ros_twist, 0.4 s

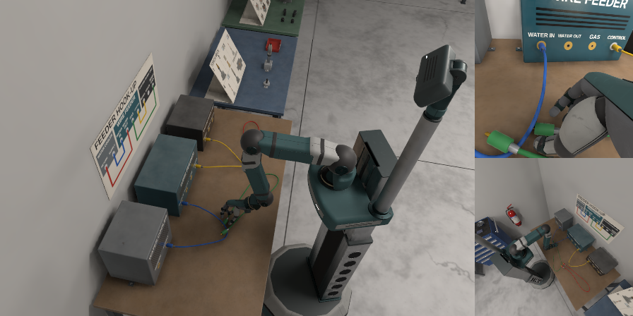R 481 -93 878, 45 33 -83, 59 -81 0, 22, tips 15 21 125, 15 72 125, 6 43 74. Base. Camera 632 884 2438, -13 -65 -75, -99 15 4

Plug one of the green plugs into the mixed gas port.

twist: {linear: {x: 0.001, y: 0.000, z: -0.035}, angular: {x: 0.00, y: 0.00, z: 0.01}}
gripper: {position: 0.021}
thumb: {thumb_x: 0.000, thumb_y: 0.000, thumb_z: 0.000}
index: {index_x: 0.000, index_y: 0.000, index_z: 0.000}
middle: {middle_x: 0.000, middle_y: 0.000, middle_z: 0.000}
cmd_vel: {linear: {x: 0.000, y: 0.000}, angular: {z: 0.000}}
